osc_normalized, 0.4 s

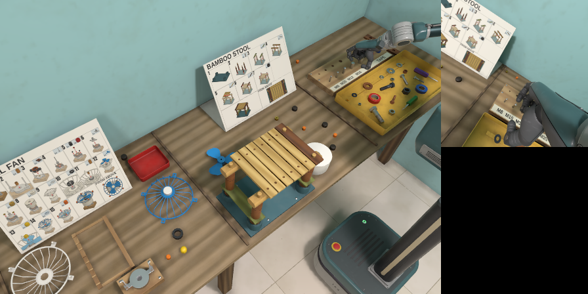R 526 -189 185, 0 16 -99, 100 2 0, 26, tips 16 18 107, 16 76 107, 6 43 75, -10 40 66, -21 39 59. Base. Camera -57 1004 1181, 47 -38 -80, -62 -79 0

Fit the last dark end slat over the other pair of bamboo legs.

[0.002, -0.001, -0.001, 0.000, 0.000, 0.000, 0.46, 0.000, 0.000, 0.000, 0.000, 0.000, 0.000, 0.000, 0.000, 0.000, 0.000, 0.000, 0.000, 0.000, 0.000, 0.000, 0.177, -0.510, -0.001]
